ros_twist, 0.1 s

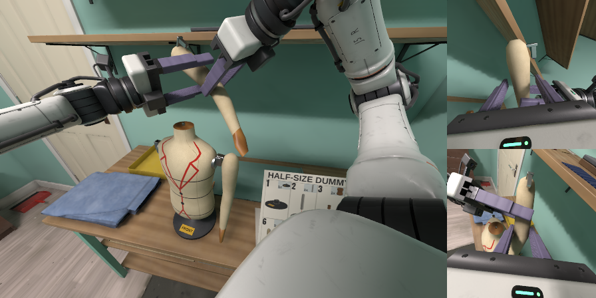R 417 -335 522, 77 -10 -63, 2 -98 18, 41. L 450 -338 544, -23 -97 13, -51 23 83, 75. Base. Head -47 33. Camera 131 -65 595, 57 -61 -55, -73 -68 0

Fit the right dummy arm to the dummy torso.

right_twist: {linear: {x: 0.000, y: 0.000, z: 0.000}, angular: {x: 0.00, y: 0.00, z: 0.00}}
right_gripper: {position: 0.031}
left_twist: {linear: {x: 0.000, y: 0.000, z: 0.000}, angular: {x: 0.00, y: 0.00, z: 0.00}}
left_gripper: {position: 0.035}
cmd_vel: {linear: {x: 0.000, y: 0.000}, angular: {z: 0.00}}
head: {pan: 0.00, tilt: 0.00}
